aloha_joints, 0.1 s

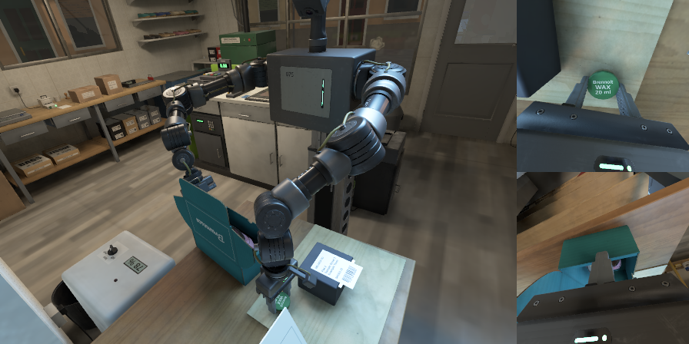R joints 82 27 -99 86 -54 8 60, 567 -103 909, 0 45 -89, -100 3 1, 0. L joints 86 15 -123 51 -60 17 41, 645 265 845, 0 1 -100, 100 -2 0, 49. Torso joints 791. Base. Camera 959 545 1500, -61 -60 -52, -67 74 -8
[1.493, 0.265, -2.143, 0.898, -1.049, 0.290, 0.714, 0.45, 1.432, 0.472, -1.730, 1.494, -0.944, 0.136, 1.054, 0.00, 0.791, 0.000, 0.000, 0.000]

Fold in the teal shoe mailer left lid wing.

[1.543, 0.292, -2.119, 0.964, -1.089, 0.280, 0.730, 0.41, 1.458, 0.490, -1.704, 1.572, -0.974, 0.117, 1.110, 0.00, 0.791, 0.000, 0.000, 0.000]
